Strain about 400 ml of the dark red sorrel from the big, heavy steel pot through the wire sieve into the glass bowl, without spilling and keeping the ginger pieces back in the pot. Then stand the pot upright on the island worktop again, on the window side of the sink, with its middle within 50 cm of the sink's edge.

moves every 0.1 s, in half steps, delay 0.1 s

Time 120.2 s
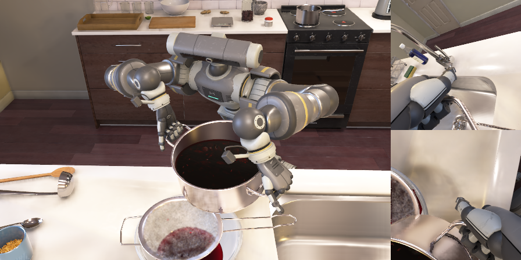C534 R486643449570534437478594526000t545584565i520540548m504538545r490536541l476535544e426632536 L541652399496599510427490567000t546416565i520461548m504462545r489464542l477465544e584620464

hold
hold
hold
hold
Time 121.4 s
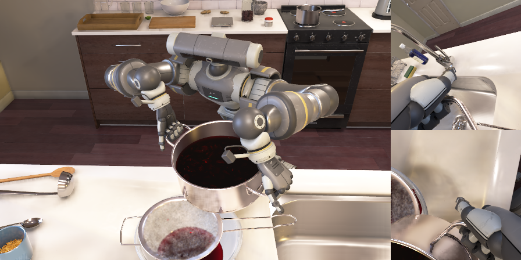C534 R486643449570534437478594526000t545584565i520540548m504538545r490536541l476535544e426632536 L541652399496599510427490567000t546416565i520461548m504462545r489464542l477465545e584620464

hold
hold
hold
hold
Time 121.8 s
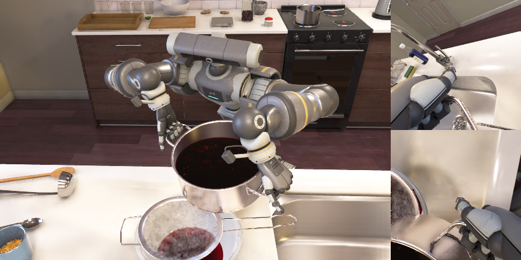C534 R486643449570534437478594526000t545584565i520540548m504538545r490536541l476535544e426632536 L541652399496599510427490567000t546416565i520461548m504462545r489464542l477465544e584620464

hold
hold
hold
hold
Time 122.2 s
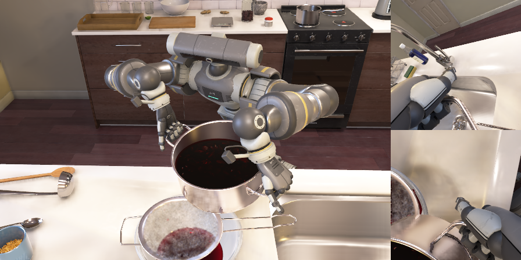C534 R486643449570534437478594526000t545584565i520540548m504538545r490536541l476535544e426632536 L541652399496599510427490567000t546416565i520461548m504462545r489464542l477465544e584620464

hold
hold
hold
hold
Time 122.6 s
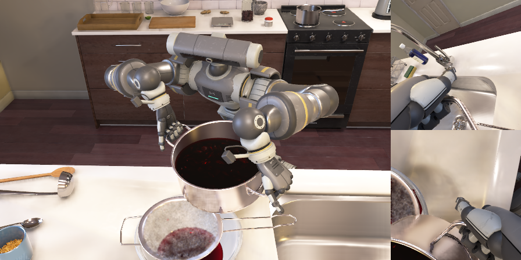C534 R486643449570534437478594526000t545584565i520540548m504538545r490536541l476535544e426632536 L541652399496599510427490567000t546416565i520461548m504462545r489464542l477465544e584620464

R498488508506500501500
R499488506 L501482504503498497500
R497486505506498501500 L500480502
R497484503508498500500 L498480501503500495500
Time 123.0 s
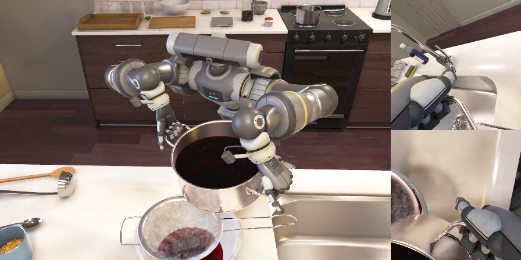C534 R486643449570534437478594527000t545584565i520540548m504538545r490536541l476535544e427632536 L540652399496599511426490567000t546416565i520461548m504462545r489464542l477465544e583620464

R495484503511500499500 L498478501506500493500
R495484503511500497500 L498478501506500493500
R493484502509500496500 L496478501506500493500
R493482502509500496500 L496476499506500491500
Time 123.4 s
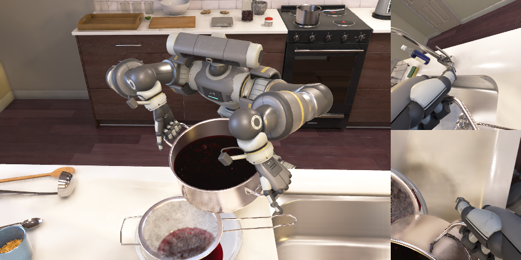C534 R485642448571534439482593531000t545584565i520540548m504538545r490536541l476535544e428632534 L540651398499599515427489567000t546416565i520461548m504462545r489464542l477465545e580619464

R494482500511500497500 L496476499506498491500
R494482500511500497500 L496478499506498491500
R494482500511500497500 L498480500506500491500
R493484502511500497500 L496478501506500491500
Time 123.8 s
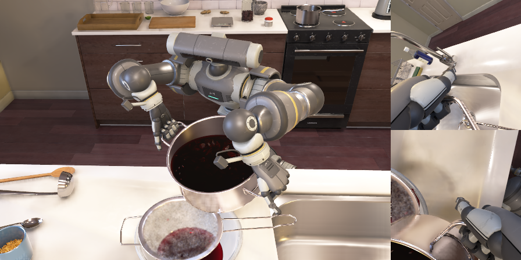C534 R483640446573534441486592536000t545584565i520540548m504538545r490536541l476535544e430632533 L539649397505598521426490566000t546416565i520461548m504462545r489464542l477465545e573618463

R495486503509498498500 L498478501506500493500
R497486505508498500500 L500480502503500495500
R499488506508500500500 L500482502501498496500
R499488506 L499484504501498496500
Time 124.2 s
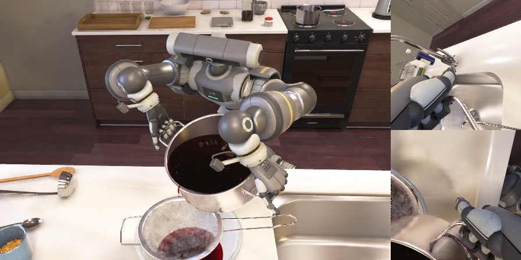C534 R482639445574534442489591540000t545584565i520540548m504538545r490536541l476535544e432632531 L538648396508597524426490566000t546416565i520461548m504462545r489464542l477466545e568618462

L501484504
R500488508
hold
hold
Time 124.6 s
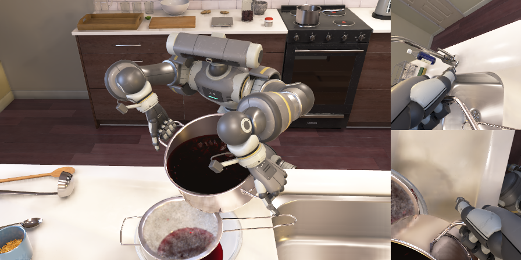C534 R482639445574534442490591540000t545584565i520540548m504538545r490536541l476535544e432632531 L538648396509596525425490566000t546416565i520461548m504462545r489464542l477466545e566618462

hold
hold
hold
R501490511503500505500 L502486507498500500500
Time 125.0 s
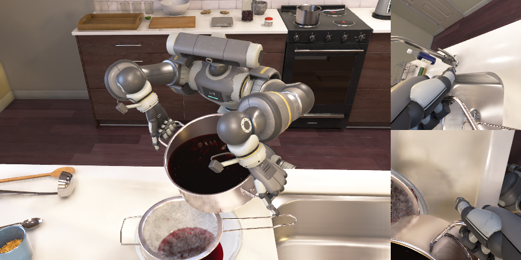C534 R482639445574534442490591540000t545584565i520540548m504538545r490536541l476535544e433632531 L538648396509596525425490566000t546416565i520461547m504462545r489464542l477465545e566618462

R503492513500500506500 L504486509498500501500
R505494514499500506500 L506488510495500503500
R507494514498498508500 L508488510493500504500
R507496514498498510500e492494515 L507490512493500504500
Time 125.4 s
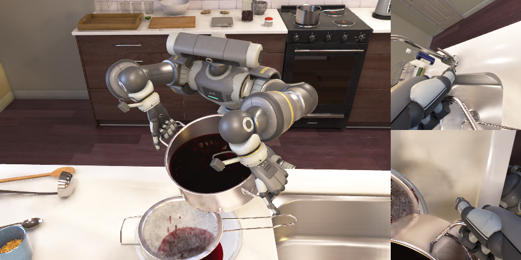C534 R483639446574534441488592538000t545584565i520540548m504538545r490536541l476535544e431632532 L538648397507597523426490566000t546416565i520461547m504462545r489464542l477466545e569618462

R508494517498500510500e490492516 L507490512492498506500
R506496518498500510500e492494515 L505492512492498506500
R506494516498498510500e497494514 L507490512492500506500
R507494514498498510500e497494514 L507490512493500504500
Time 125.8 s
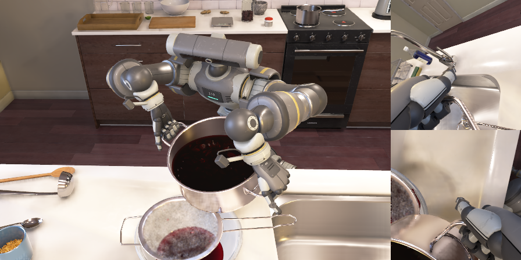C534 R484641447572534440484593533000t545584565i520540548m504538545r490536541l476535544e429632533 L539650398502598517426490566000t546416565i520461548m504462545r489464542l477465545e575619463

R507494514499500510500e497494512 L508490510495500505500
R505496512500500508500e498494510 L504492507495500503500
R505494512500500508500e498494510 L504488507495500503500
R503492513e498494510 L504486509497500503500
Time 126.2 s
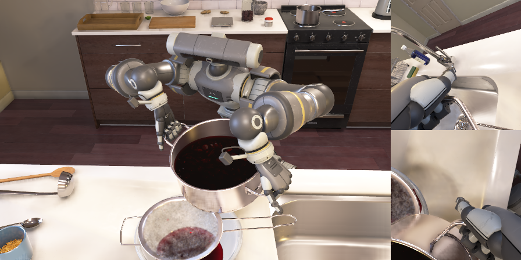C534 R485642448571534438480594529000t545584565i520540548m504538545r490536541l476535544e428632535 L540651398498599513427490567000t546416565i520461548m504462545r489464542l477466544e581619464

R503490511502498507500e500494508 L504484509498498501500
Re501494504 L504486507498498500500
R500492508503500505500
R500492508503500503500
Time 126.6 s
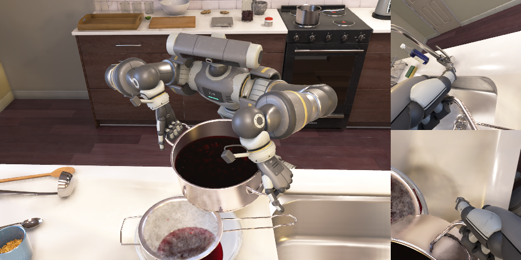C534 R486642449570535438478594528000t545584565i520540548m504538545r490536541l476535544e427631535 L540652399496599511427490567000t546416565i520461548m504462545r489464542l477465544e583620464

hold
L502482507
hold
Rr500502498
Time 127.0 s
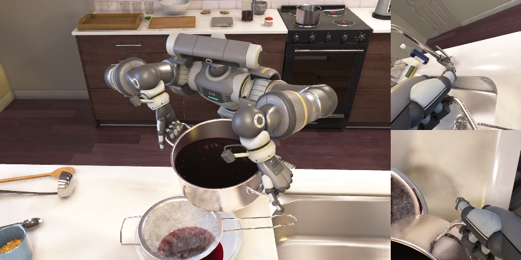C534 R486642449570534438478594527000t545584565i520540548m504538545r490536541l476535544e427631535 L540651399496599511427490567000t546416565i520461548m504462545r489464542l477466544e583620464

R499490506
hold
hold
hold
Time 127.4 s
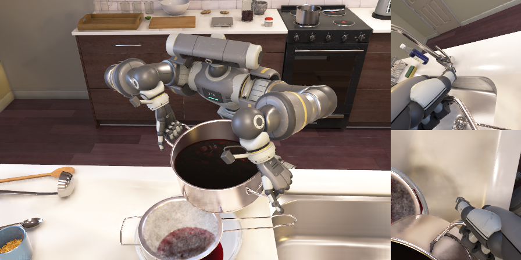C534 R486642449570534438478594527000t545584565i520540548m504538545r490536541l476535544e427632535 L540652399496599511427490567000t546416565i520461548m504462545r489464542l477466544e583620464

Rl500500499
hold
hold
hold
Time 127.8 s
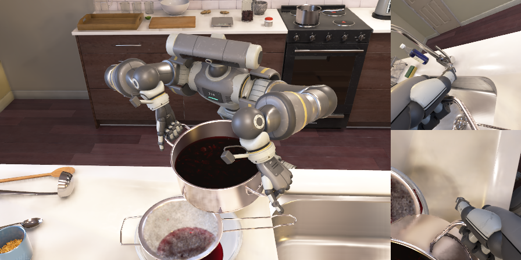C534 R486643449570534438478594527000t545584565i520540548m504538545r490536541l477535544e427632535 L540652399496599511427490567000t546416565i520461548m504462545r489464542l477466544e583620464

hold
Rl499500499 Ll499500499
hold
hold
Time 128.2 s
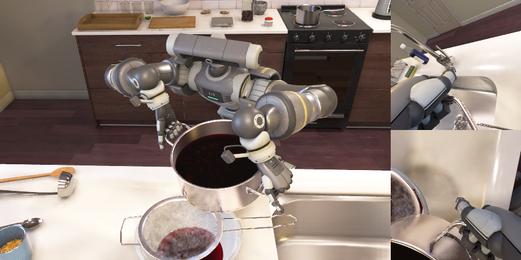C534 R486642449570534438478594527000t545584565i520540548m504538545r490536541l477535544e427631535 L540651399496599511427490567000t546416565i520461548m504462545r489464542l476466544e583620464

hold
hold
Rr499501498
hold
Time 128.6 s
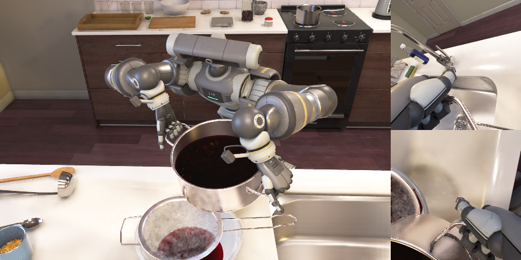C534 R486642449570534438478594527000t545584565i520540548m504538545r490536541l476535543e427631535 L540651399496599511427490567000t546416565i520461548m504462545r489464542l476466544e583620464

hold
hold
hold
hold
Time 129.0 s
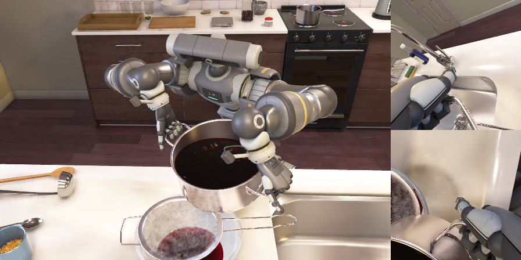C534 R486642449570534438478594527000t545584565i520540548m504538545r489536541l476535543e427632535 L540652399496599511427490567000t546416565i520461548m504462545r489464542l476466544e583620464

hold
hold
hold
hold
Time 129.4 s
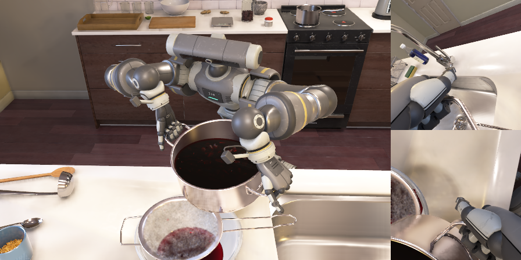C534 R486642449570534438478594527000t545584565i520540548m504538545r489536541l476535543e427632535 L540652399496599511427490567000t546416565i520461548m504462545r489464542l476466544e583620464

hold
hold
hold
hold
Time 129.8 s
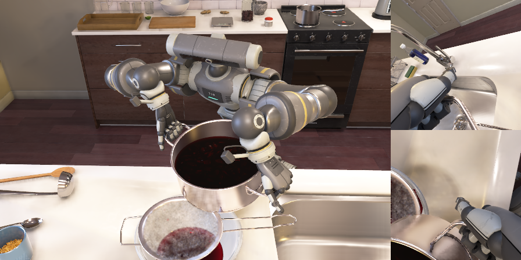C534 R486642449570534438478594527000t545584565i520540548m504538545r489536541l476535543e427631535 L540652399496599511427490567000t546416565i520461548m504462545r489464542l476466544e583620464

hold
hold
hold
hold
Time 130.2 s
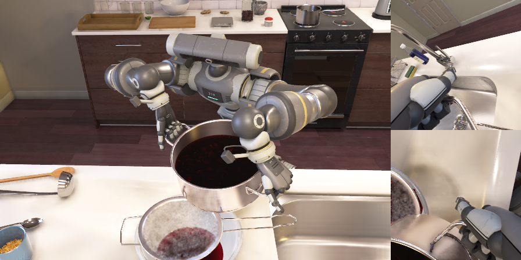C534 R486642449570534438478594527000t545584565i520540548m504538545r489536541l476535543e427631535 L540651399496599511427490567000t546416565i520461548m504462545r489464542l476466544e583620464

hold
hold
hold
hold
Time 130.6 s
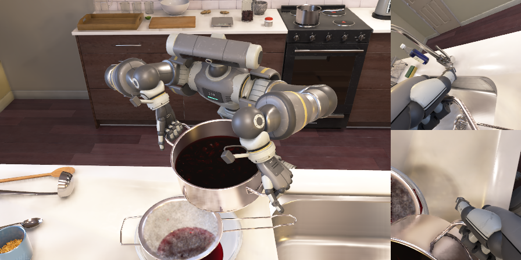C534 R486642449570534438478594527000t545584565i520540548m504538545r489536541l476535543e427631535 L540651399496599511427490567000t546416565i520461548m504462545r489464542l476466544e583620464

hold
hold
hold
hold
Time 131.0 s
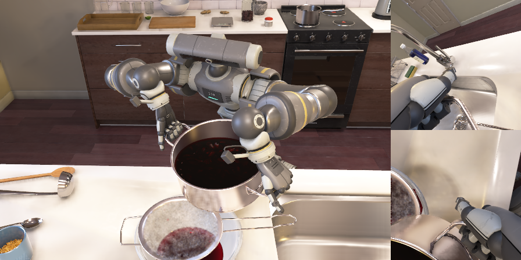C534 R486642449570534438478594527000t545584565i520540548m504538545r489536541l476535543e427631535 L540652399496599511427490567000t546416565i520461548m504462545r489464542l476466544e583620464

hold
hold
hold
hold
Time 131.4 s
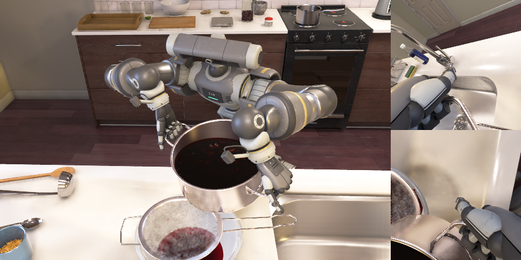C534 R486642449570534438478594527000t545584565i520540548m504538545r489536541l476535543e427632535 L540652399496599511427490567000t546416565i520461548m504462545r489464542l476466544e583620464

hold
hold
hold
hold
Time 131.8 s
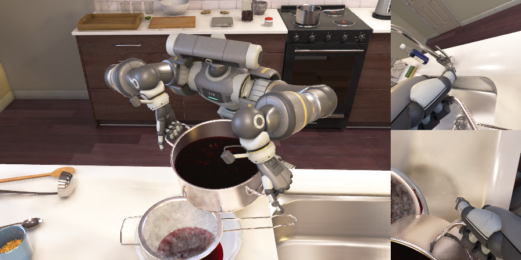C534 R486642449570534438478594527000t545584565i520540548m504538545r489536541l476535543e427631535 L540652399496599511427490567000t546416565i520461548m504462545r489464542l476466544e583620464

hold
hold
hold
hold
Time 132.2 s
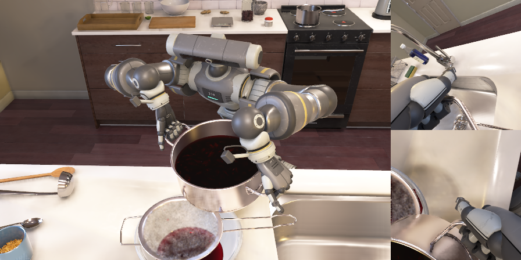C534 R486642449570534438478594527000t545584565i520540548m504538545r489536541l476535543e427631535 L540652399496599511427490567000t546416565i520461548m504462545r489464542l476466544e583620464

hold
hold
hold
hold
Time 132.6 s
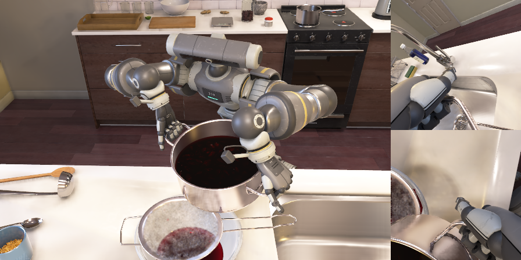C534 R486642449570534438478594527000t545584565i520540548m504538545r489536541l476535543e427631535 L540651399496599511427490567000t546416565i520461548m504462545r489464542l476466544e583620464

hold
hold
hold
hold
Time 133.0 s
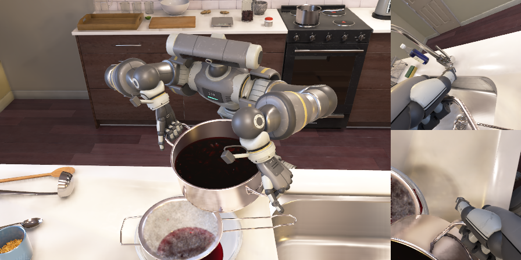C534 R486642449570534438478594527000t545584565i520540548m504538545r489536541l476535543e427631535 L540651399496599511427490567000t546416565i520461548m504462545r489464542l476466544e583620464

hold
hold
hold
R499490510 L500484506
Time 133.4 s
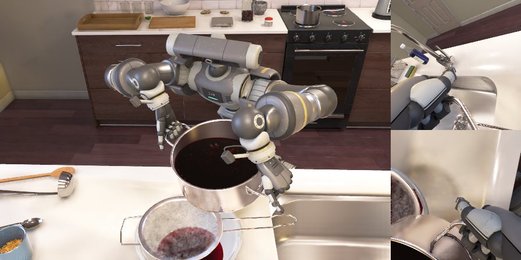C534 R486642449570534438478594527000t545584565i520540548m504538545r489536541l476535543e427632535 L540652399496599511427490567000t546416565i520461548m504462545r489464542l476466544e583620464

R497490512503500505500 L499484510498500500500
R494490515 L497484512
R491490518501498504500 L494484517498498501500
R486490521500496506500 L492484523496496501500
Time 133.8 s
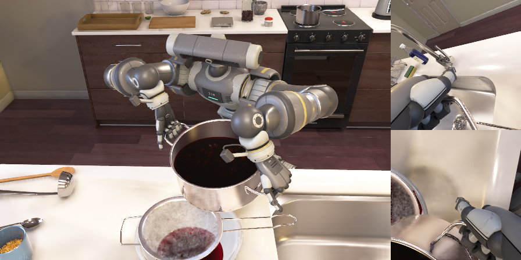C534 R485642450570535437477594526000t545584565i520540548m504538545r489536541l476535543e426631536 L540651400496599510427490567000t546416565i520461548m504462545r489464542l476466544e583620464

R479492524500496508500e486498523 L489486528495496503500
R473490524500494508500e482498529 L484486531495494505500
R466492526498492508500e480502528 L482486539495492505500
R460494527499490510500e478506529 L478488544495490505500
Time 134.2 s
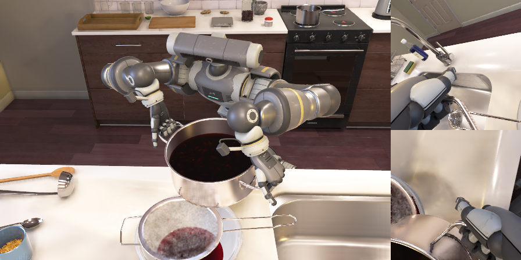C534 R480642453571534438474594522000t545584565i520540548m504538545r489536541l476535543e422632540 L536652405491599506425489565000t546416565i520461548m504462545r489464542l476466544e585620465

R454496527499488510500e475506533 L474488547495488505500
R447494528499484510500e475506533 L473488551495486505500l500500499
R442494526499482510500e480506528 L469488558495484505500
R440492526499482510500e482506529 L468488562497482505500
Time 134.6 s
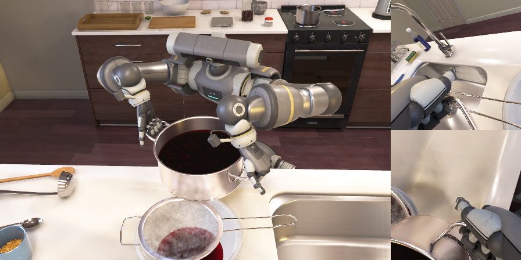C534 R470644457575535444467593515000t545584565i520540548m504538545r489536541l476535543e417635546 L529653414487599501420489559000t546416565i520461548m504462545r489464542l476466544e586620465

R436494525501482511500e485504525 L465488563498480508500
R435496520503480511500e489504520 L463488565500480506500
R434496516503478511500e493502513 L463488565501478504500
R434494514503478511500e498498510 L462486567500478506500
